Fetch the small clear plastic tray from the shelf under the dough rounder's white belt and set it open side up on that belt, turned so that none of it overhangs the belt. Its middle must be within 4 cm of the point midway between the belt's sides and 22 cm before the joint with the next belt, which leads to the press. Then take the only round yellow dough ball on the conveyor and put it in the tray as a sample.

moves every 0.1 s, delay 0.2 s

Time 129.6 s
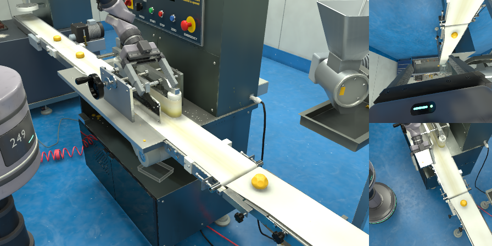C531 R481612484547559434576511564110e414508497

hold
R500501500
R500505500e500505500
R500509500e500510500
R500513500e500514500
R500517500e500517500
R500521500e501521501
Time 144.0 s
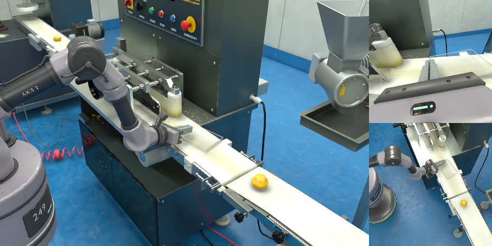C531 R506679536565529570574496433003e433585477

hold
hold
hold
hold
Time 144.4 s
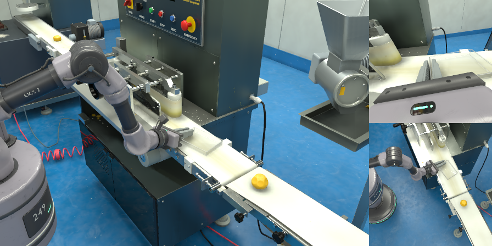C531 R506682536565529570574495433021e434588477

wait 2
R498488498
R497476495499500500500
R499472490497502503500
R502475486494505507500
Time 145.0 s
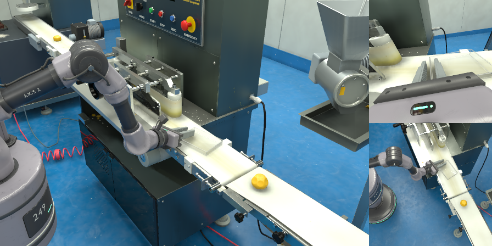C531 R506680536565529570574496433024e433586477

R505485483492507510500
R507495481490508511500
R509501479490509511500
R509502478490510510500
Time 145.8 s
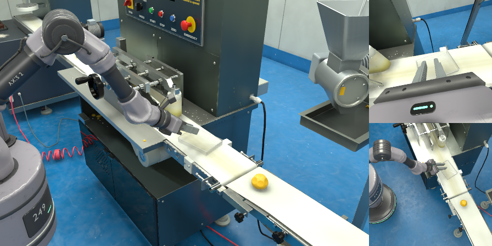C531 R510671520566558547560496420024e422565472

R520501466493514509500
R522500462494514509508
R525499459495513508500
R528498457497513507508
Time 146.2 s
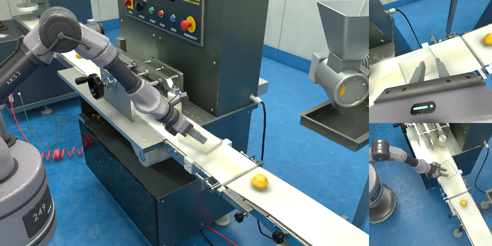C531 R516672506564572527544494410034e421564470

R530496457499512505500
R530495458500511504507
R529496459501510502500
R529496461501509500508
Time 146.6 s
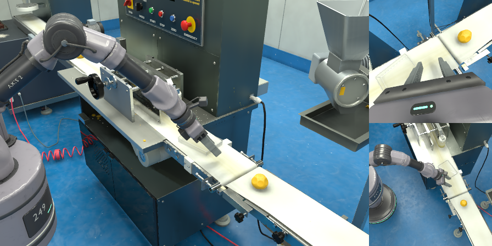C531 R527671489559580512527494404050e426568465

R527495465502508499500
R523496470502507498500
R519496474501505498500
R516496479501504498500
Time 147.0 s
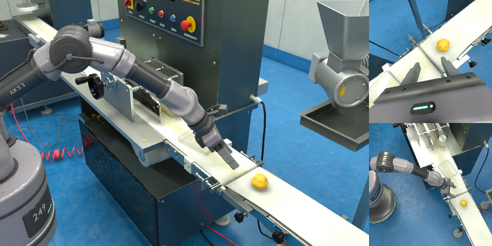C531 R539669472559581506514498401065e431574458

R512498484501503498500
R508499489501503498500
R505499494
hold
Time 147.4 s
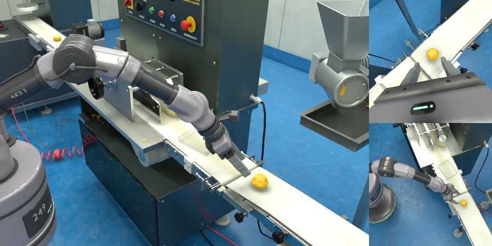C531 R546668462561579504508499400065e434577454

R500500500
hold
R500500500
hold
R501502500500500500497
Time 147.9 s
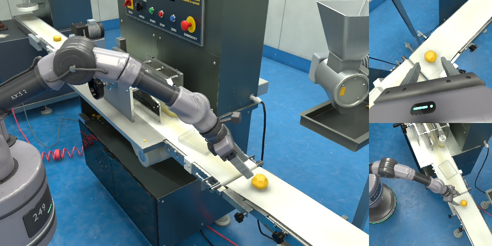C531 R548667461562578504506500400065e434578453

R508511500500500500496
R515520501
R519525501
R518524501500500499497
R516520501
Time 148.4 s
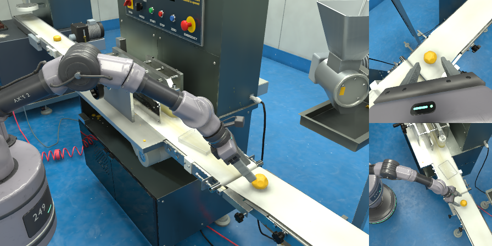C531 R551672461561579504506500400061e437584454

R513517501
R511513501
R508509500
R504505500
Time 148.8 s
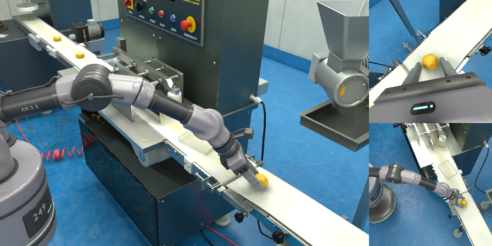C531 R558681461561579504506500400058e442598454

hold
hold
R501501500500500500497
hold
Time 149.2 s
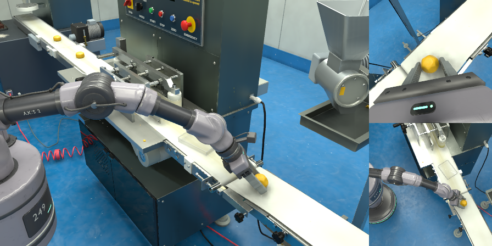C531 R560684461562578504506500400058e443602454

hold
hold
R501501500500500500497
hold
R501501500500500500497
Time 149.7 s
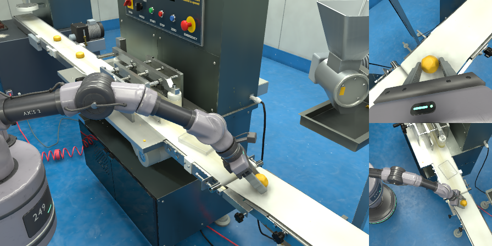C531 R560684461562578504506500400055e443602454

hold
R500500501
R500492501500500500497
R499484502
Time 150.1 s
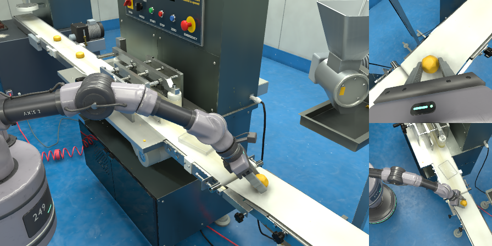C531 R560684461562578504506500400049e443602454

R497478503
R496478505
R496481506
R497485506
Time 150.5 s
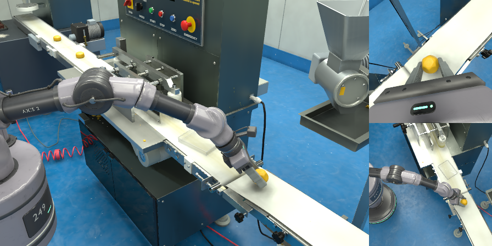C531 R560678462562578504506500400046e442598454

R498492503
R499498501
hold
hold
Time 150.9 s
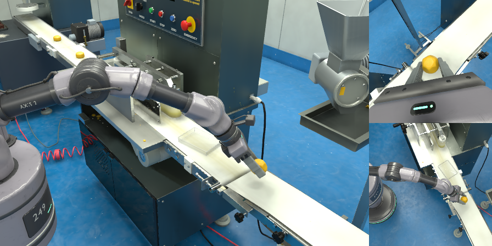C531 R558671464562578504506500400046e441593455

R490495513500499501500
R480491527500497502500
R474490536499495503500
R471494538498493504500
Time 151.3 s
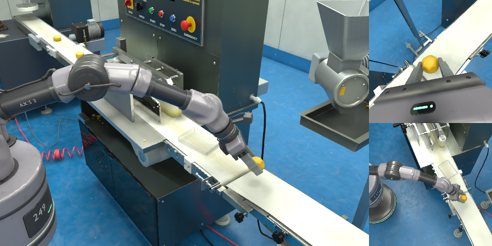C531 R555670468561579505508500400046e440590456

R469497541498491506500
R469498542499490507500
R469500542499489507500
R468501541498488508500
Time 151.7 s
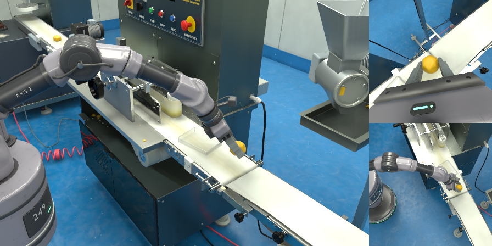C531 R543667486555583509519498402046e434580463

R468502541498489508500
R469505541499490507500
R470507541500492505500
R472510538500494504500
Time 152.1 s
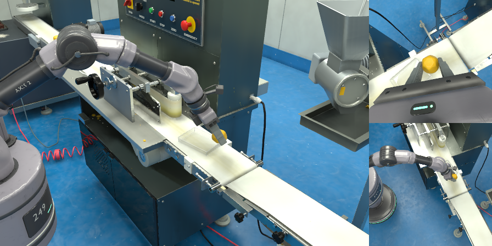C531 R529668504544588515535499406046e430576470

R477517530500496503500
R484522521
R491522512
R496520506500500500500
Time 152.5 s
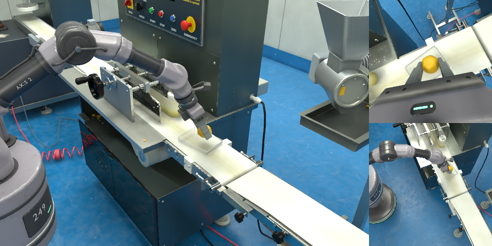C531 R518674519539590518542500409046e427575478

R498516502
R499512501
R499506501
R500502500
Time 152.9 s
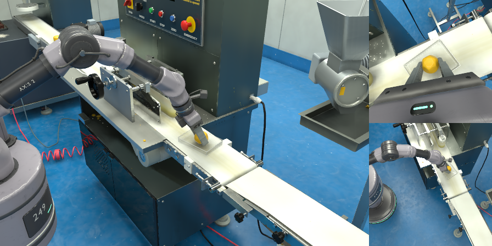C531 R516682521539590518542500409046e428579480

hold
hold
R500501500500500500522
hold
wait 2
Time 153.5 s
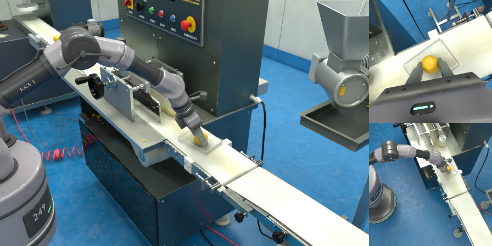C531 R516683521539590518542500409046e428579481

hold
hold
R499499500
R495490498
R490478495
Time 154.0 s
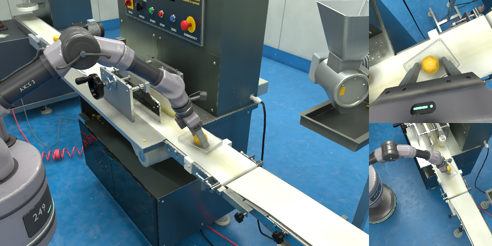C531 R516683521539590518542500409068e428579481

R485467491
R481462489500500500514
R480461488
R481463488499500501528
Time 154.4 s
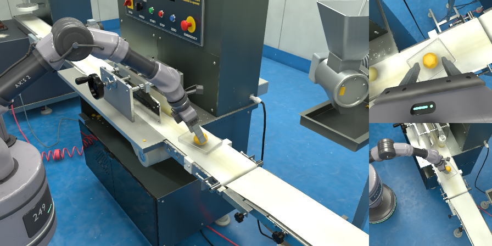C531 R512674519539590518542500409068e424571478

R484469489
R486474491500500501538
R489479492
R492485494
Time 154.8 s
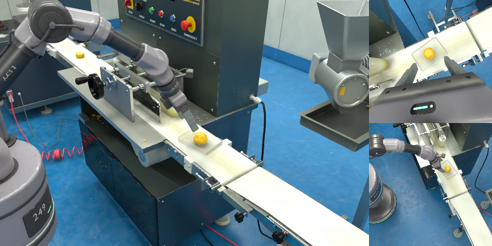C531 R504658514540590518542500409094e414558473

R495492497
hold
hold
hold
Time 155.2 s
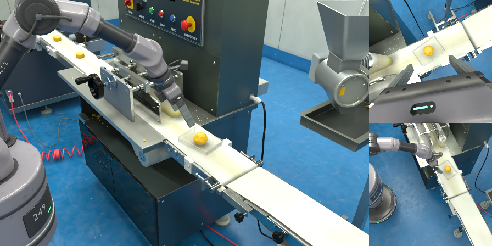C531 R500652512539590518542500409110e409553471

hold
hold
hold
hold
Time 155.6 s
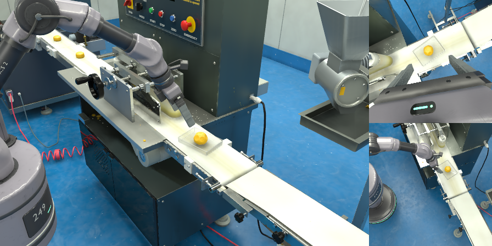C531 R500651512539590518542500409110e409553471

hold
hold
hold
hold
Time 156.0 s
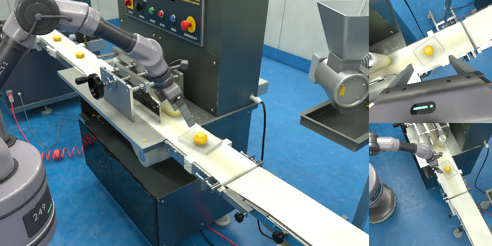C531 R500652512539590518542500409110e409553471

done
